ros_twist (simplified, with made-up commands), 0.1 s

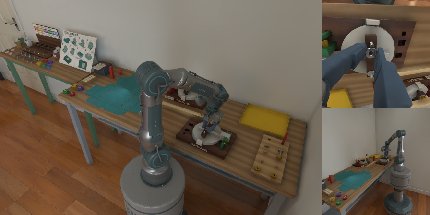R 345 -96 127, 4 20 -98, 15 97 20, 22. Base. Camera -508 -497 987, 60 50 -62, 63 -78 -2

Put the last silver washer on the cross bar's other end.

twist: {linear: {x: 0.001, y: -0.002, z: -0.008}, angular: {x: 0.00, y: 0.00, z: 0.00}}
gripper: {position: 0.019}
cmd_vel: {linear: {x: 0.000, y: 0.000}, angular: {z: 0.00}}
